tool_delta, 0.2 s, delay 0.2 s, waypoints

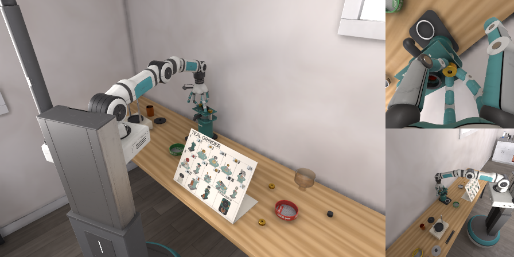R 18 755 1586, 0 100 0, 82 0 58, 21, tips 0 -18 146, 89 -29 145, 11 15 146, -11 15 146, -99 -32 140. Base. Camera 983, -2 51 86, 100 4 0

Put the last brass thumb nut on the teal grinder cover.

R500500501500500536501t500499500i500500500m500501500r500501500l500500500 B500500500
